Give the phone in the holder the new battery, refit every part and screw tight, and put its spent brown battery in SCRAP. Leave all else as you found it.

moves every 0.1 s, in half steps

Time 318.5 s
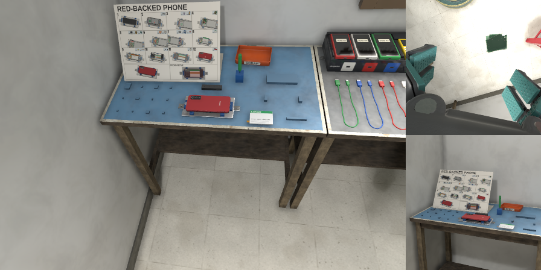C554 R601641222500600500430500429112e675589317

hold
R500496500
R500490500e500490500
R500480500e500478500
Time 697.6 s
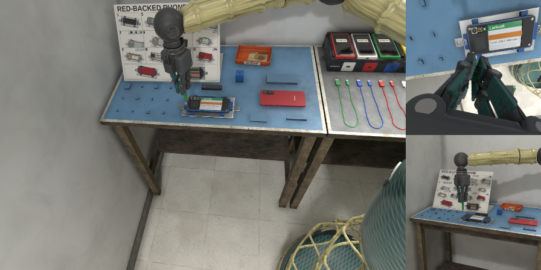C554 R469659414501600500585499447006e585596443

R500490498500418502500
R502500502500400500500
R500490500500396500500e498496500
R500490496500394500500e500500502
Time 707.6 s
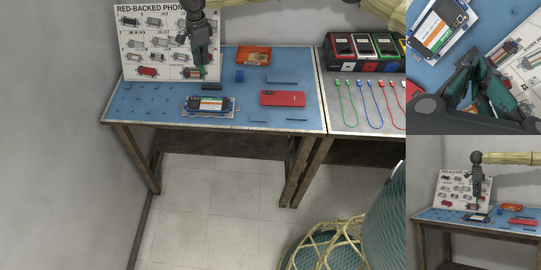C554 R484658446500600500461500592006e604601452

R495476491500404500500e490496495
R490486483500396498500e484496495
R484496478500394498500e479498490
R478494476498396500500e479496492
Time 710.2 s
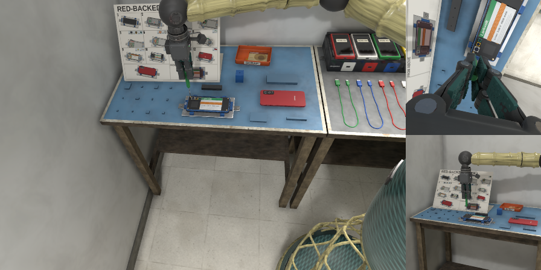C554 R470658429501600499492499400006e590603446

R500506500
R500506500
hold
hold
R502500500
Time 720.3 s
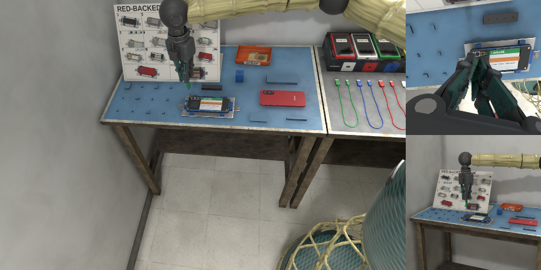C554 R470659429501600500583499444006e590605446

R500496500500546500500
R500490500500494500500
R500490500500442500500
R500494500500410500500
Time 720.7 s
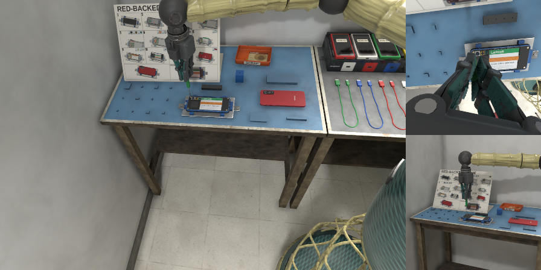C554 R470658429501600500587499451006e590605446

R500498500500398500500e498502500
R500500500498396500500
R502500500498396500500
R500498500500396500500
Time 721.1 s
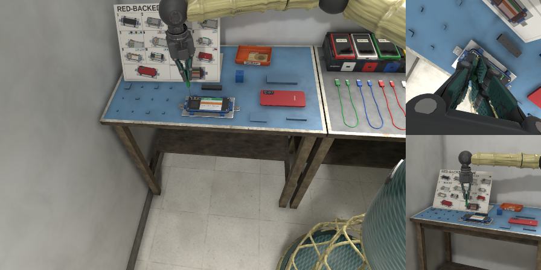C554 R471658429501600499594500535006e590605446

R500500498500396500500e500498500
R500500498500396500500
R500500500500396500500e502502500
R500496500500398500500
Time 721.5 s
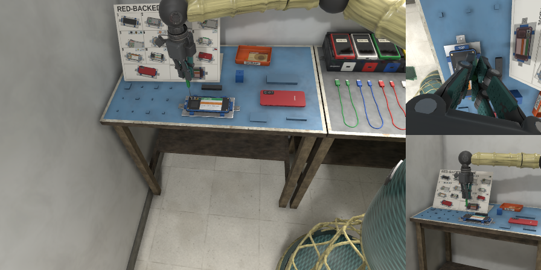C554 R471658429501600500543500590006e590604446

R500500498498396500500
R498500498498396500500e500502500
R500500500500396500500
R500498500500396500500
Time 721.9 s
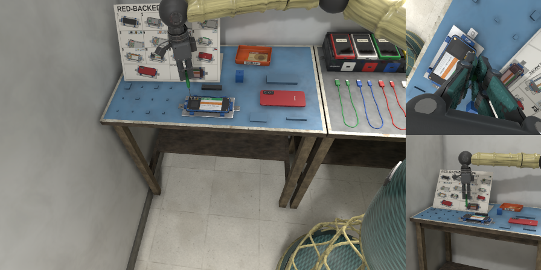C554 R471658429501600500468500595006e590604446

R500496500500396500500
R500500498498396500500
R500502500498394500500
R500502500500396500500
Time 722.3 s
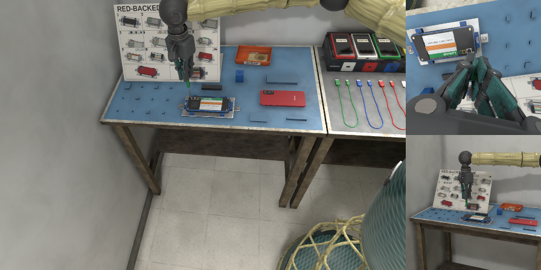C554 R470658429501600499411501545006e590603446

R500500500500396500500e498510500
R500498498500396500500
R500500498500396500500
R500500500500396500500e498502500
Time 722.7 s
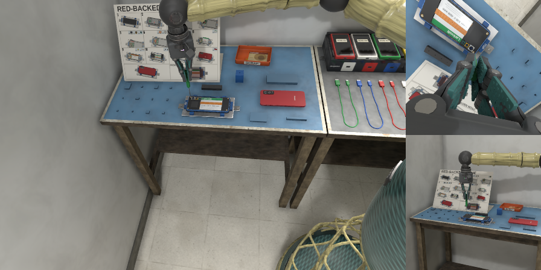C554 R471658429500600500402500479006e590603446

R500498500500396500500
R500494498498396500500
R500490498500396500500e498496500
R500490498500396500500e498502500
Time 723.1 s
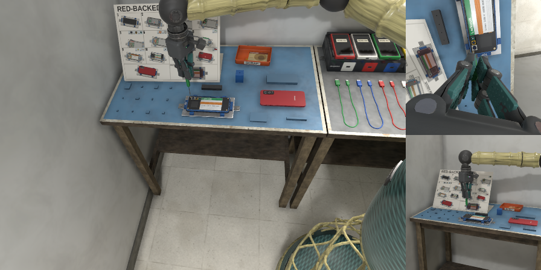C554 R471657429500600499444500417006e590603446

R498492500500398500500
R500494500500430500500
R500498500500472500500
hold
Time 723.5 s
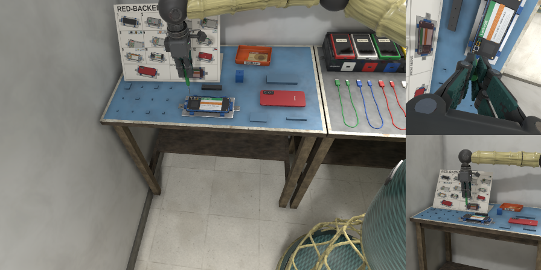C554 R470656429500600500492500400006e590603446

hold
R500510498
R500520498
R500526498
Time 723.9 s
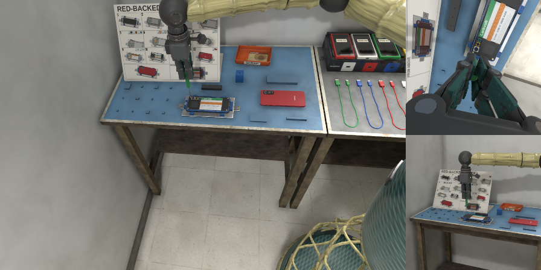C554 R471658429501600499492500400006e590604446

R500522500500506500500
R500514500500542500500
R500514500500582500500e498510500
R500514500500602498500e500510500
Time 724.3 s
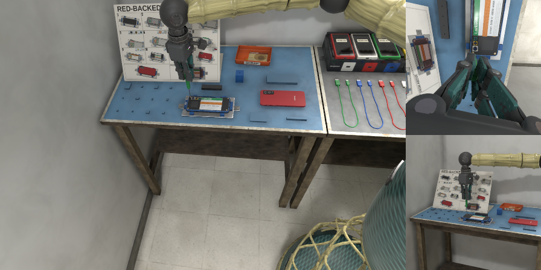C554 R471659429500600500463500407006e590604446

R500514500500606498500e498510498
R500514500500604500500e498510500
R500514500500606500500e498506500
R500514500500606500500e498508500
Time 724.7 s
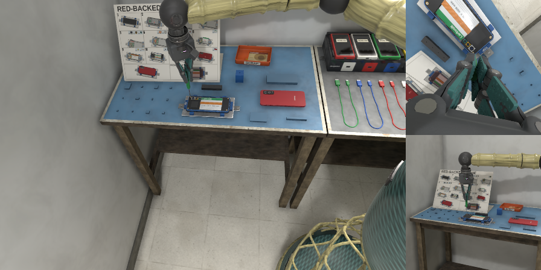C554 R470659429500600500405500469006e590605446

R500514500500606500500e498506500
R500514500500606500500e500512500
R500514500500606500500
R500514500498606500500
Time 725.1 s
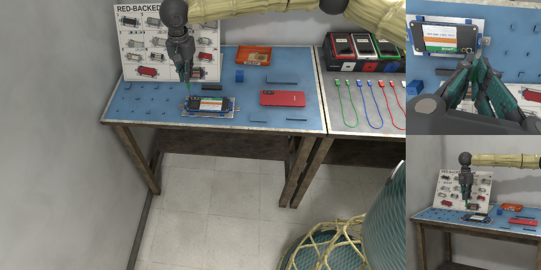C554 R470659429500600500410500544006e590605446

R500514500498606500500
R500514500500606500500e500512500
R500514498500606500500
R500514500500606500500
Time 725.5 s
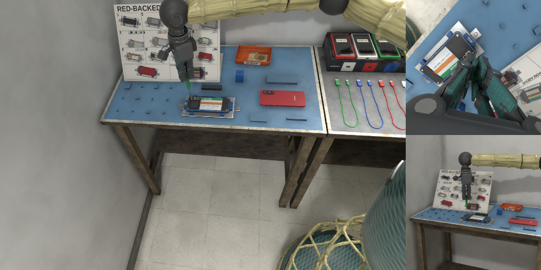C554 R470659429500600500467500594006e590606446

R500514500500604500500
R500514500500606500500e502514500
R500514500500606500500
R500514500500606500500
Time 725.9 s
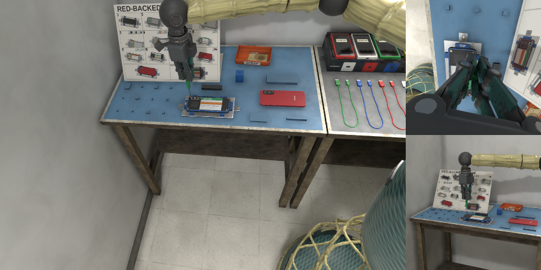C554 R471659429501600500542500591006e590606446

R500514500500606500500
R500514500500606500500e500512500
R500514500500606500500e500512500
R500514500500606500500e500510500
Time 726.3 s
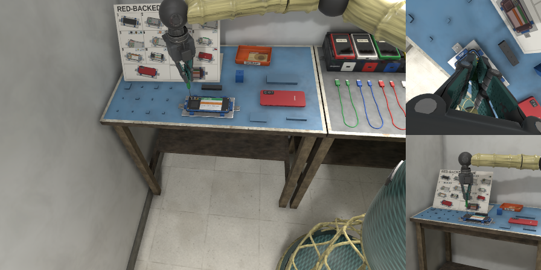C554 R471659429501600500590499544006e589607446

R500514500500606500500e500510500
R500514500500606500500e500512500
R500514500500606500500e500512500
R500514500500606500500e500512500
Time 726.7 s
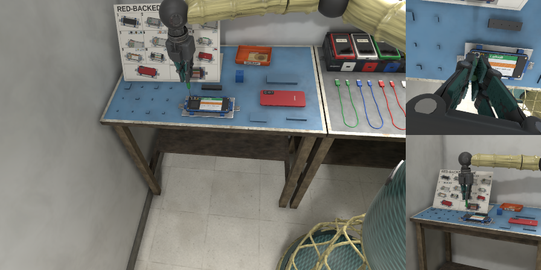C554 R471659429501600500592499460006e589608446

R500508500500586500500
R500496500500546500500
R500490500500494500500
R500490500500442500500
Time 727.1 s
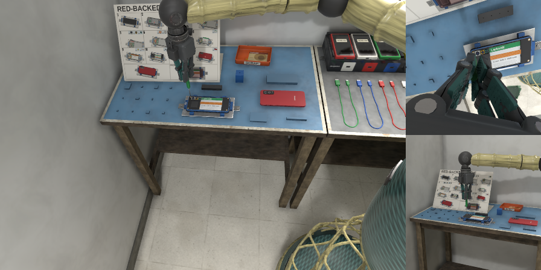C554 R471658429501600500583499444006e590607446

R500494500500410500500
R500498500500398500500e498498500
R500500500498396500500
R500500500498396500500
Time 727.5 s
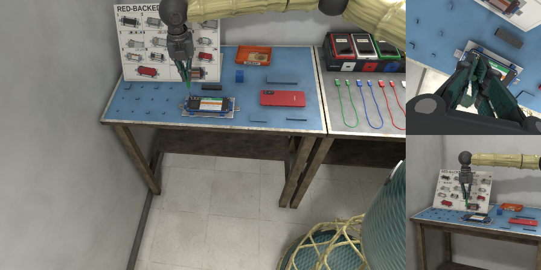C554 R471658429501600499599499515006e590606446

R500498500500396500500e500498500
R500500498500396500500
R500500498500396500500
R500500500498396500500e500500500
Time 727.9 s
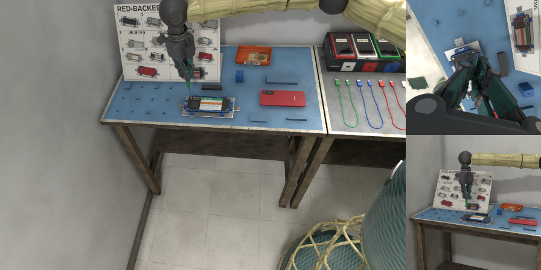C554 R470658429501600500560500580006e590605446

R500500500498396500500
R500500498500396500500
R500498498500396500500e500498500
R500498500500396500500
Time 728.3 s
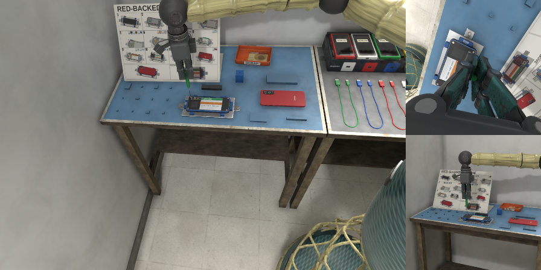C554 R471658429501600500487500599006e590605446

R500500500498394500500
R500500500498396500500
R500500498500396500500
R500498500500396500500
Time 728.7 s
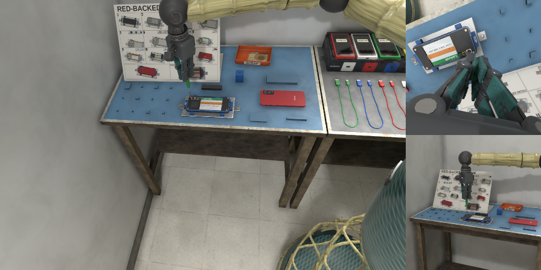C554 R471658429501600500421501562006e590604446

R500498500500396500500
R500500498498396500500
R500500498498396500500
R500500500500396500500
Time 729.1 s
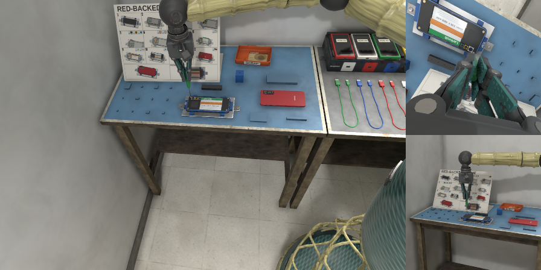C554 R471658429501600499400501499006e590602446

R500500500500396500500
R500496500500396500500
R498492500500396500500e498520500
R500492498500396500500e498520500
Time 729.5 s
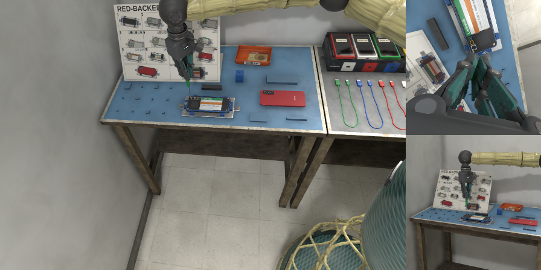C554 R470657429501600500436500423006e590603446

R500494498498396500500e500506500
R500490500500398500500
R500494498500430500500
R500498498500470500500
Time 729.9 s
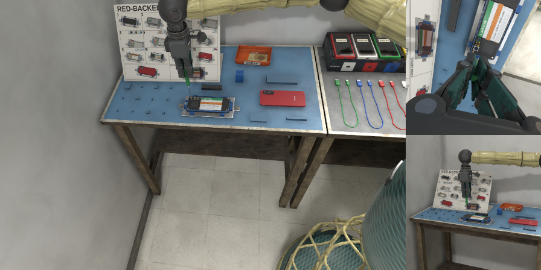C554 R471656429501600500489500401006e590603446

R500500500
hold
hold
R500508498
R498520500
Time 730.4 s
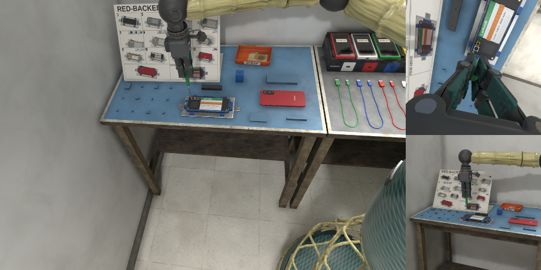C554 R471656429501600500492500400006e590603446

R498526500
R498522500500504500500
R500514500500534500500e502514500
R500514500500576500500e500516500
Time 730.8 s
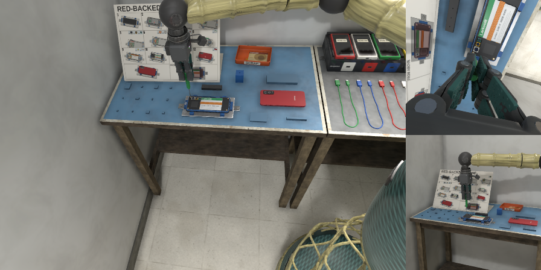C554 R470659429501600500482500402006e589605446

R500514500500598500500e500512500
R500514500500606500500
R500514500500606500500
R500514500500606500500
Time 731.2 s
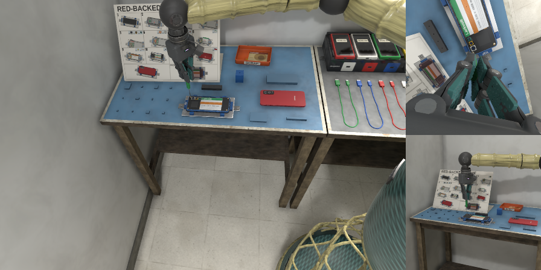C554 R470659429500600500420500440006e590605446

R500514500500606500500e498512500
R500514500500606500500e498516500
R500514500500606500500
R500514500500604500500
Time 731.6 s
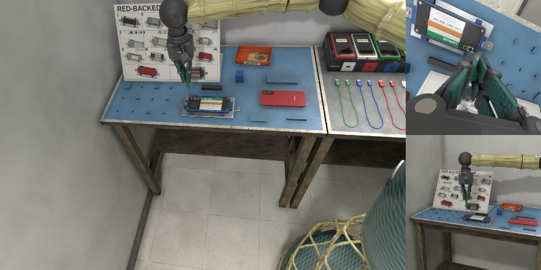C554 R470659429501600500400501503006e590606446

R500514500500606500500
R500514500500606500500e500514500
R500514500500606500500
R500514500500606500500
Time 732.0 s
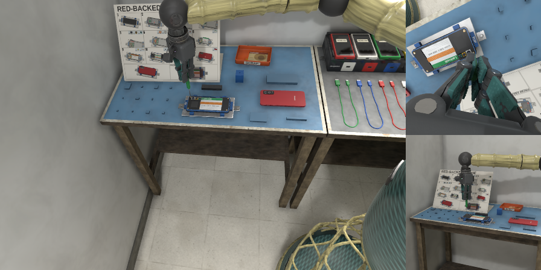C554 R470659429501600500431500572006e589607446

R500514500500606500500
R500514500500606500500e498510500
R500514500500606500500e500514500
R500514500500606500500e500512500
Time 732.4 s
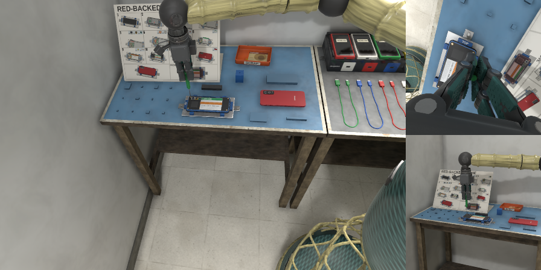C554 R470659429501600500511500599006e589607446

R500514500500606500500e500510500
R500514500500606500500e500512500
R500514500500606500500e500512500
R500514500500604500500e500510500
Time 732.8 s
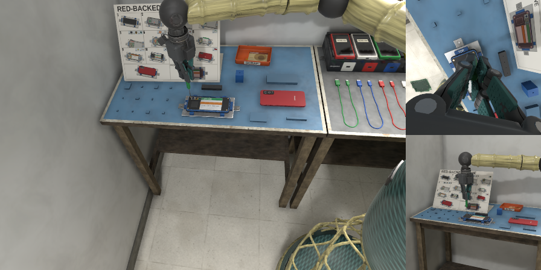C554 R470659429501600500577500563006e589608446

R500514500500604500500e500510500
R500514500500606500500e500510500
R500514500500606500500e500510500
R500514500500606500500e500510500
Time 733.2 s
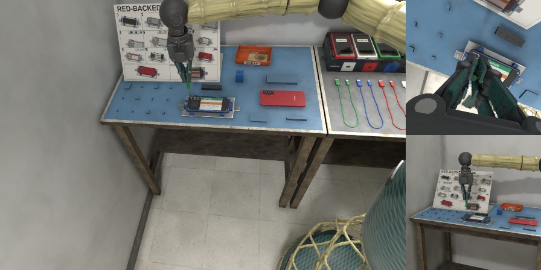C554 R471659429501600500600499502006e590609446

R500514500500606500500e500510500
R500510500500594500500e500508500
R500500500500554500500
R500490500500506500500
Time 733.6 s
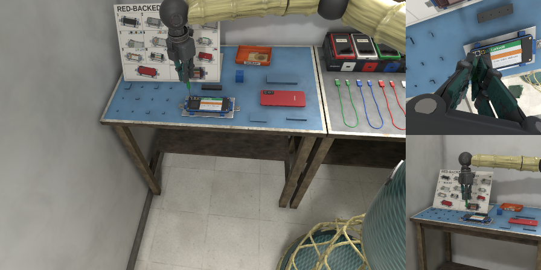C554 R471659429500600500577499436006e590609446

R500488500500454500500
R500492500500416500500
R500498500500402500500e498498500
R500500500500400500500
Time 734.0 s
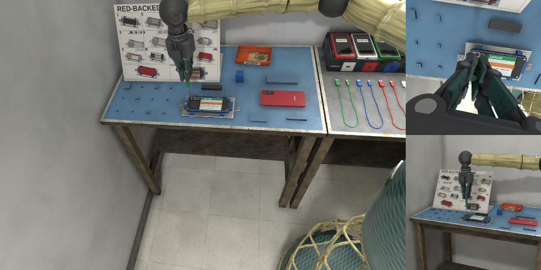C554 R470658429500600500598500481006e590608446

R500500500500398500500
R500498500500398500500e498496500
R500500498498400500500
R500502498498400500500
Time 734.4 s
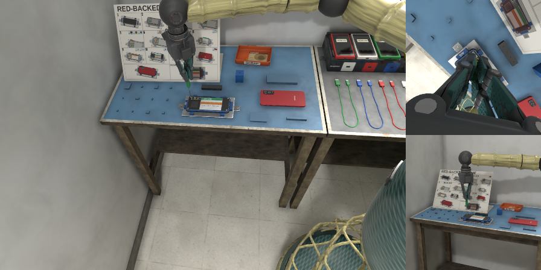C554 R471658429500600500584500554006e590607446

R500500500500400500500e500498500
R500498500500398500500
R500500498500398500500e500500500
R500500500500398500500
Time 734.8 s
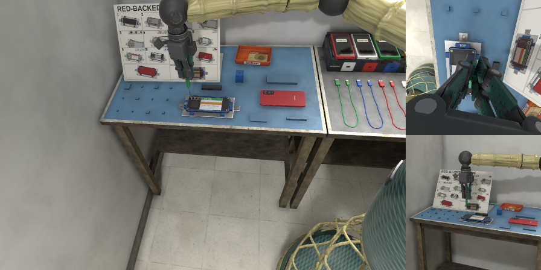C554 R471658429500600500525500597006e590606446

R500500500500398500500
R500496500500398500500e500498500
R500498498500400500500
R500496498498398500500
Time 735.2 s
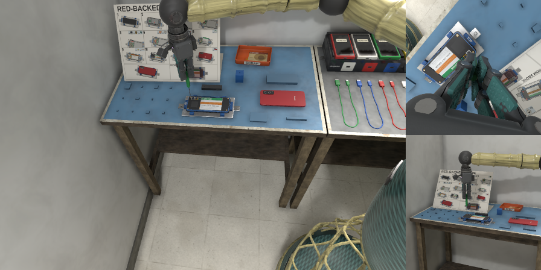C554 R471658429500600500452500588006e590606446

R500494500498398500500e500496500
R500492500500398500500
R500492498500398500500e498496500
R500490498500418500500
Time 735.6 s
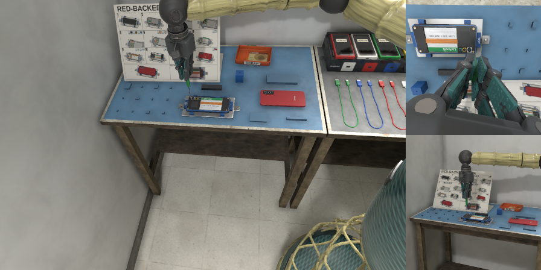C554 R471657429500600499408500540006e590605446

R500496500500458500500
R500498500500488500500
hold
hold
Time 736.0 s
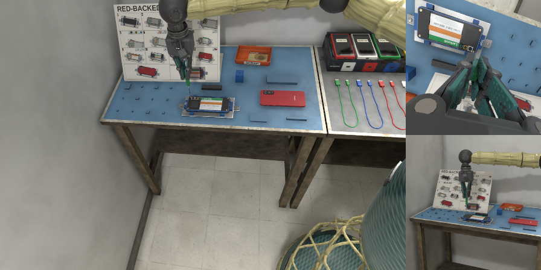C554 R471656429500600499401500513006e590604446

hold
R498510500
R498520500
R500526500
R500522500500506500500
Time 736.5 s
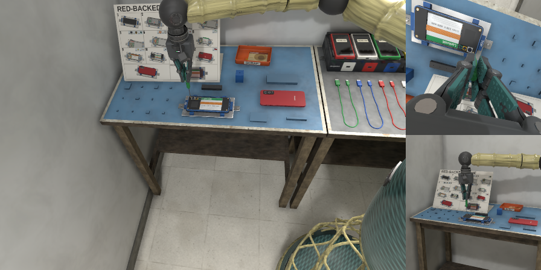C554 R470659429501600499401501513006e590606446

R500514500500542500500
R500514500500582498500
R498514500500602498500
R500514500500606500500e498512500
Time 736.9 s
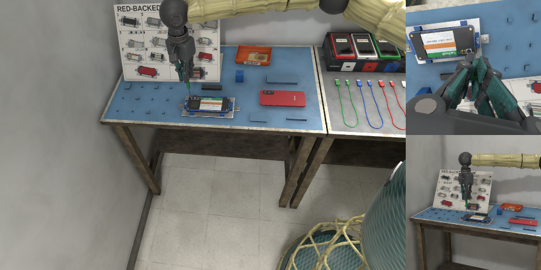C554 R470659429501600500419501558006e589605446

R500514500500606500500e500520500
R500514500500606500500
R500514500500608500500
R500514500500608500500
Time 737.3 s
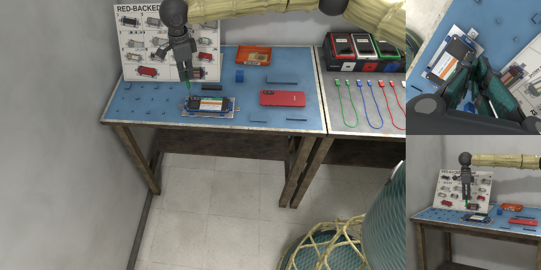C554 R470659429501600500474500596006e590606446

R500514500500606500500e498512500
R500514500500608500500e498512500
R500514500500608500500e498512500
R500514500500606500500e498508500
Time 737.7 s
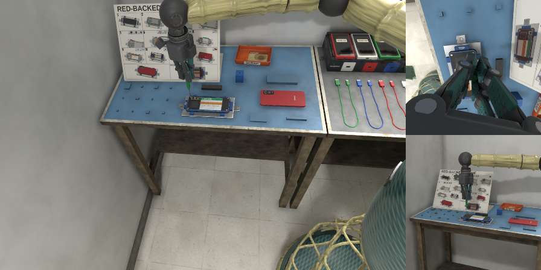C554 R470659429501600500558500581006e590607446

R500514500500606500500e498508500
R498514500500606500500e500508500
R498514500500608500500e502510500
R500514500500608500500e498512500
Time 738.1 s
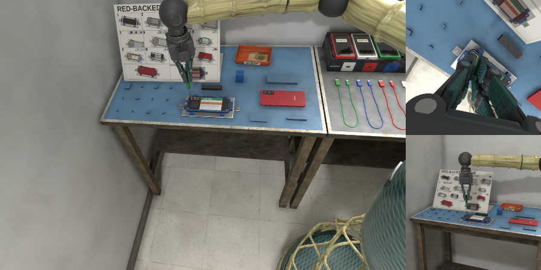C554 R470659429501600500599499517006e589607446

R500514500502606500500e500512500
R500514500500606500500
R500510500500598500500
R500500500500560500500
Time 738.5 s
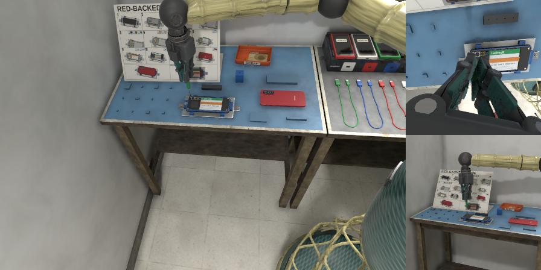C554 R471659429501600500584499445006e589608446

R500490500500512500500
R500488500500456500500
R500490500500416500500e502498500
R500494498500398500500
